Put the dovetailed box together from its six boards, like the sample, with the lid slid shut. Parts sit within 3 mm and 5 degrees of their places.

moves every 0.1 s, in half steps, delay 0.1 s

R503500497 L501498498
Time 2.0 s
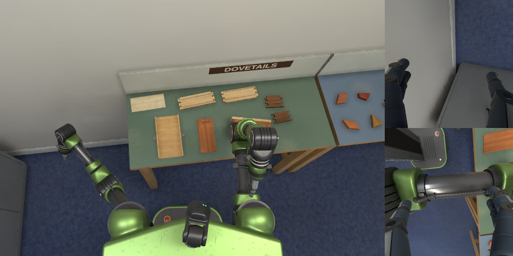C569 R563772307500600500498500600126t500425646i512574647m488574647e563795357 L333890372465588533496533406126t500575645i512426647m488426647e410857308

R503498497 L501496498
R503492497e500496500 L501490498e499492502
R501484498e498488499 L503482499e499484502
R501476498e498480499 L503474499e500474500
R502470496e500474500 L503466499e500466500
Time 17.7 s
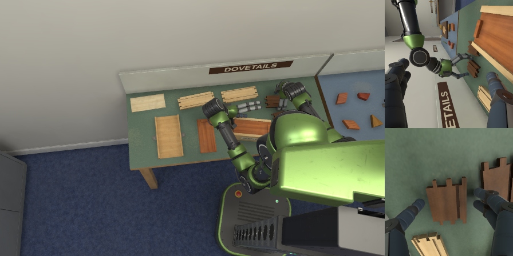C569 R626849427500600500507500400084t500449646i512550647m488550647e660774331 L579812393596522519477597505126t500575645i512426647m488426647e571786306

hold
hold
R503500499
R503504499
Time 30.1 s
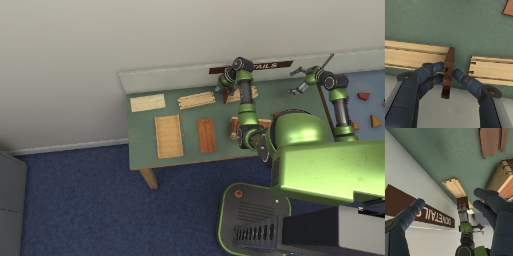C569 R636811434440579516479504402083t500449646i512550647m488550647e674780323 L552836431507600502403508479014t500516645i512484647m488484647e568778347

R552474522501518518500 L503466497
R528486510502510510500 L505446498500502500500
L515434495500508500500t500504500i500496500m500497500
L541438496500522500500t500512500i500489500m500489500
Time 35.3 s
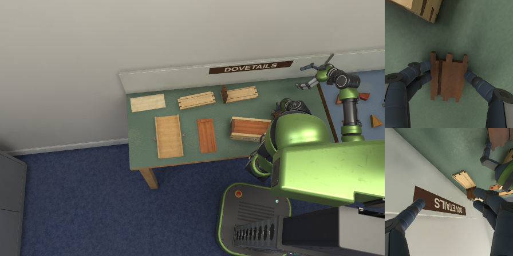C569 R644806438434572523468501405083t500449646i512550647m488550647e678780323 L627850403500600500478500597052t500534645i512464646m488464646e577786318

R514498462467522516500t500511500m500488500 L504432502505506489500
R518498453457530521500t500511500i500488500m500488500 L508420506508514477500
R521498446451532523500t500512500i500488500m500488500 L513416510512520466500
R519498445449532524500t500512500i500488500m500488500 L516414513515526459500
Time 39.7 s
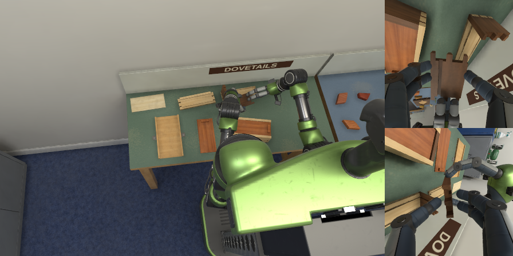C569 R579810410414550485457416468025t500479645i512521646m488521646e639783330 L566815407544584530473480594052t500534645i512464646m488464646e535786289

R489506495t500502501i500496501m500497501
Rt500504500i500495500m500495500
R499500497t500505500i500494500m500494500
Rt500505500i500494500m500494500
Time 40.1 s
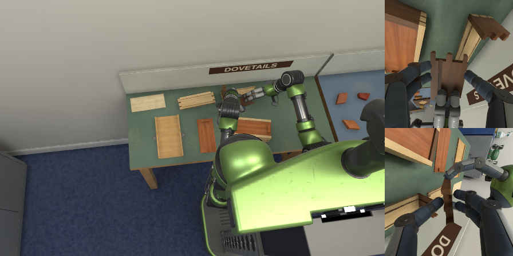C569 R576811410414550485457416468016t500483645i512516647m488516647e638783330 L566815407544584530473480594052t500534645i512464646m488464646e535786289

Rt500504500i500494500m500494500
Rt500505500i500494500m500494500
R501498498t500507497i500494497m500494497
Rt500519491i500485493m500486493
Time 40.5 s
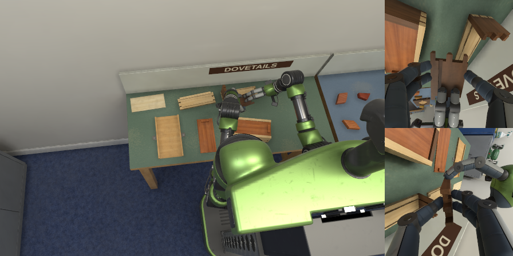C569 R576811410414550485457416468008t500486646i512512648m488512648e638783330 L566815407544585530473480594052t500534645i512464646m488464647e535786289

Rt500529482i500477487m500478487 Lt500472491i500524494m500524494
Rt500529481i500476487m500476487 Lt500478497i500518497m500519497
Rt500529482i500475487m500475487 Lt500501504i500503502m500503502
Rt500528483 Lt500527505i500481504m500481504
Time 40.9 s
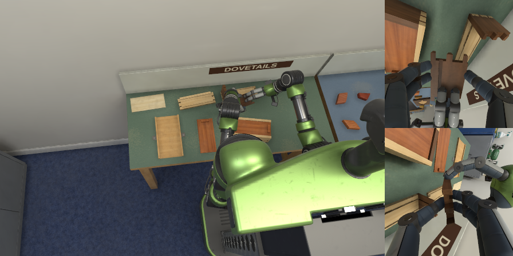C569 R576811410414550485457416468005t500489644i512511647m488511646e638783330 L566815407544584530473480594053t500534645i512464647m488464647e535786289

Lt500535501i500464500m500464500
Lt500535497i500466498m500466498
hold
Lt500509497i500491498m500491498
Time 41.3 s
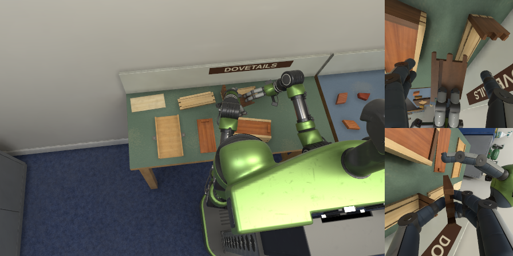C569 R576811410414550485457416468005t500489644i512511647m488511646e638783330 L566815407544584530473480594114t500566649i512435649m488435649e535786289

Li500496499m500496499
L499498497
L496490494
R502500501501500498500 L491482492t500496500i500504500m500504500
R511502511500502489500 L482464486499498497500t500488500i500512500m500512500
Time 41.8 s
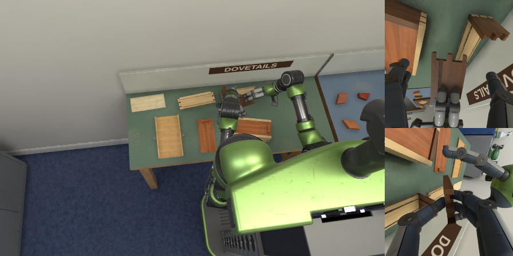C569 R576811410414550485457416468005t500489644i512511647m488511646e638783330 L566814407544584530473480594126t500575646i512426647m488426647e535786289

R518506525499504476500 L470454483499496493500
R531514544501508457500 L459454485496486483500t500490499i500510499m500510499
R539520558500510444500 L452466491492476468500t500490499i500510499m500510499
R545522567501512435500 L448482495489466454500t500489500i500511500m500510500
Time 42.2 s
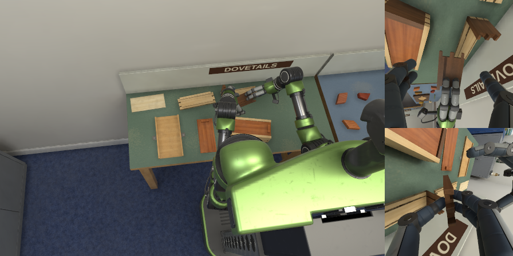C569 R579813414421560487445422469005t500489644i512511647m488511646e636782334 L561807404547583531469482593107t500563646i512438647m488438647e535786287

R546524571503512432500 L445494501486460446500t500488500i500511500m500511500
R546524571505512431500 L445502503486456442500t500488499i500512499m500512499
R547526570505512431500t500527484i500474486 L446506505486454440500t500493498i500504499m500504499
R545526567507510433500 L446510503486452440500t500490500i500507500m500507500
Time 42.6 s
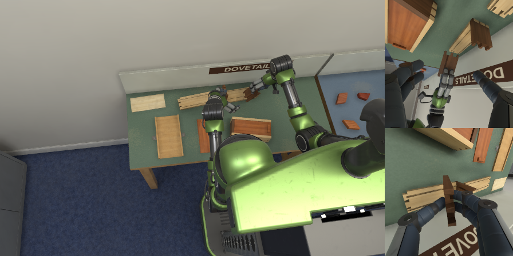C569 R588819427451587493417451474005t500489644i512511647m488511646e630776346 L552805405563568538446503584080t500549645i512452647m488451647e536786285

R543528564508510436500 L446510503488452441500t500497498i500504498m500504499
R535534552507508448500 L446512503488452441500t500491500i500509500m500509500
R526538537505504463500 L447512502488452441500t500484497i500514499m500515499
R515536517502502479500 L451512503489454443500t500498500i500502500m500502500
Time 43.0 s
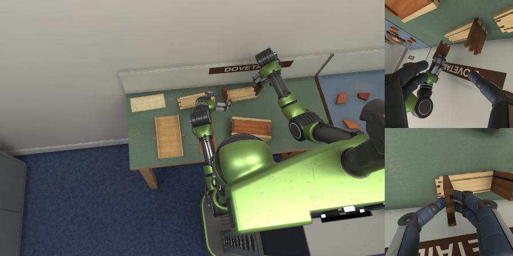C569 R596823438483599497404483478005t500489644i512511647m488511646e622768357 L544806406571549551432529567067t500542644i512458645m488457646e538786282

R507526505 L454512502490454446500t500495499i500504499m500504499
R503514499 L454512502492454447500t500511499i500493498m500493498
L454512500490452446500
L454512502491452444500
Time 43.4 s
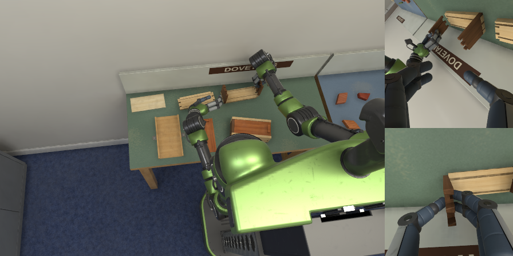C569 R598830441496600498402496479005t500489644i512511647m488511646e619765360 L533808407566526571432562540053t500535643i512464645m488464645e540786280

L454514502491452444500t500503500
L453514504493452445500
L455512505493450445500
L455512505495450446500
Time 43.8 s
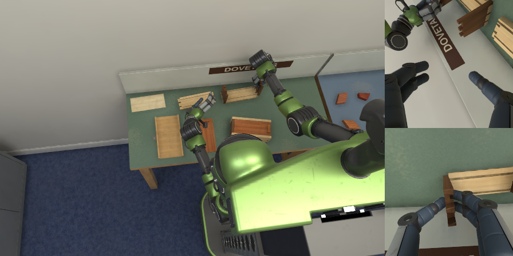C569 R598830441496600499402496479005t500489644i512511647m488511646e619765360 L524811409548510587449584518066t500543642i512459643m488459644e541785278

L457512504495450446500
L455512503495450446500
L457512504495448446500
L455514505495448446500
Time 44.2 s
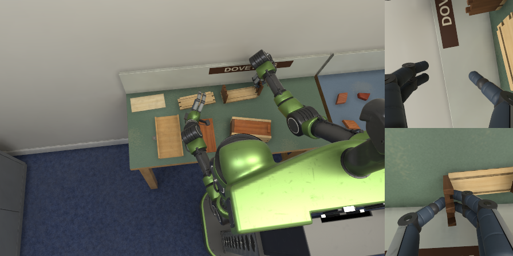C569 R598830441496600499402496479005t500489644i512511647m488511646e619765360 L515813410521501598478597503067t500543642i512459643m488459644e542785276

L456514505497448446500
L456512507497448445500
L456510507497448445500
L454510507497448446500
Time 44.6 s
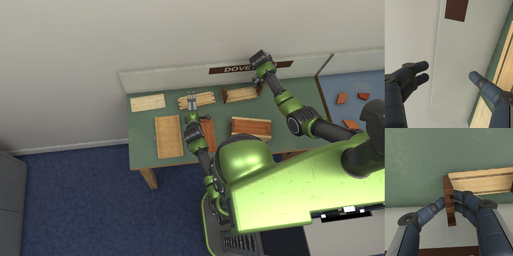C569 R598830441496600499402496479005t500489644i512511647m488511646e619765360 L506816411489502599511599499067t500543642i512459643m488459644e541785276

L454512507497446446500
Rt500526485i500473485 L456512507498446447500
L456512507498446447500
L455510509498446447500
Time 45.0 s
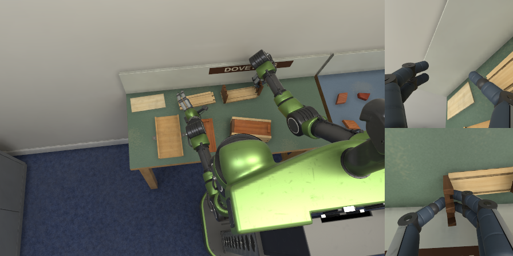C569 R598830441496600499402496479005t500489644i512511647m488511646e619765360 L498818413463511592539592505067t500543642i512459643m488459644e539786279

L453510508498444447500
L453510508501444446500
L453512508500444448500
L450512509500444448500
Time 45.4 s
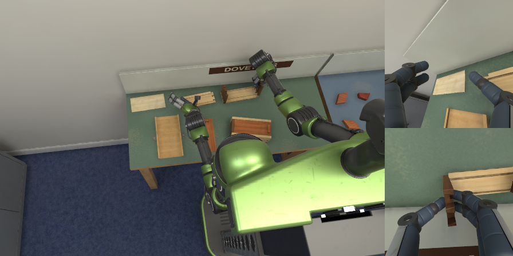C569 R598830441496600499402496479005t500489644i512511647m488511646e619765360 L488821414439530573565572524067t500543642i512459643m488459644e537786287

L450512509500444448500
L453512508501446451500
L455512509503448451500
L453512508503446451500
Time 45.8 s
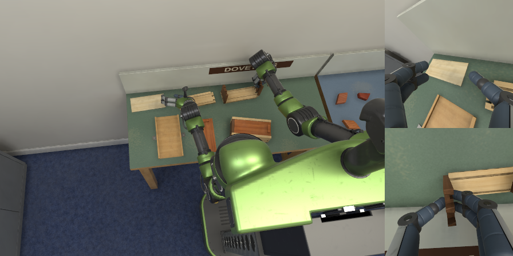C569 R598830441496600499402496479005t500489644i512511647m488511646e619765360 L480823416431549553572552546067t500543642i512459643m488459644e533786297

L450512509501444451500
L450512509501444451500
L449512509501444451500
L449514509504442450500
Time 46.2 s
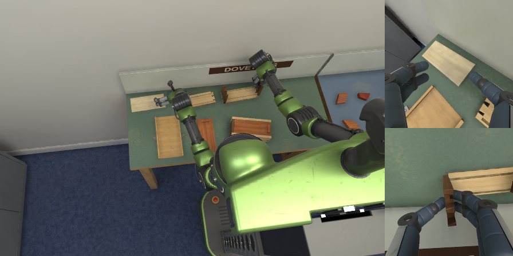C569 R598830441496600499402496479005t500489644i512511647m488511646e619765360 L470827418436572528563528572067t500543642i512459643m488459644e528784309

L447516508504442450500
L447516508505442452500
L447516508505442452500
L448518506505440452500
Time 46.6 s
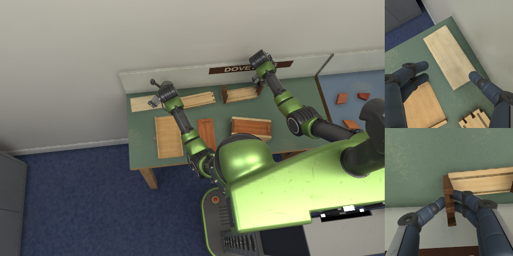C569 R598830441496600499402496479005t500489644i512511647m488511646e619765360 L461831419455589510539510592067t500543642i512459643m488459644e520781321

L448522506505440452500
L449524507504442454500
L452524506505446457500
L462518503504456465500
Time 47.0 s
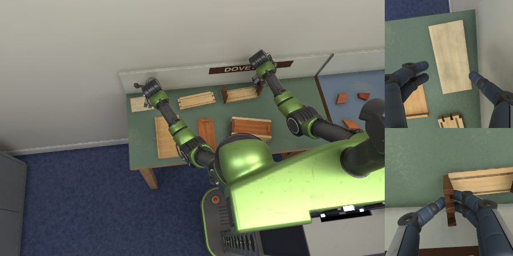C569 R598830441496600499402496479005t500489644i512511647m488511646e620765360 L452835420481598500504501600067t500543642i512459643m488459644e509774330

L473512502504470476500
L487504499501484487500
L496500498
L501496498500498500500
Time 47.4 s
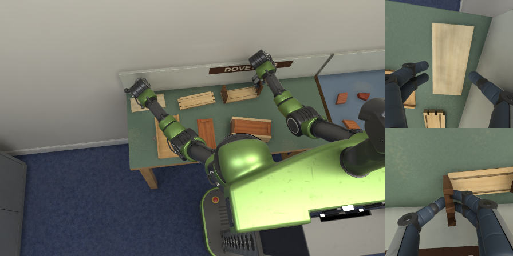C569 R598830441496600499402496479005t500489644i512511647m488511646e620765360 L446839421500600500483500598066t500542642i512459643m488459644e502769335

Lt500501500
hold
hold
hold
R503502497t500526486i500473484m500474486 Lt500501500
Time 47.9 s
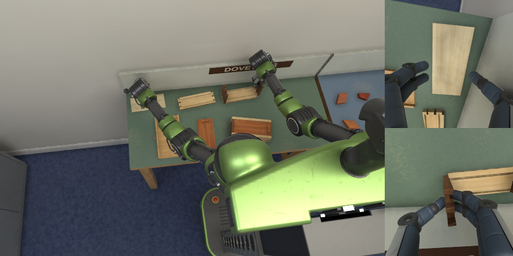C569 R598830441496600499402496479005t500489644i512511647m488511646e620765360 L446838421500600500482500598066t500542642i512459643m488459644e501769335

R505508498500502504500
R506512496
R506512496500502506500
hold
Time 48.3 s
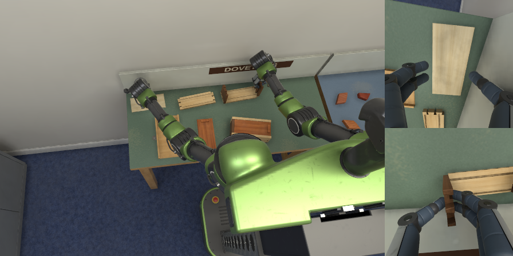C569 R599832441494600499402494480005t500489644i512511646m488511646e620765360 L446838421500600500482500598067t500543643i512459643m488459644e502769335

Lt500501500
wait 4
R504498500
hold
hold
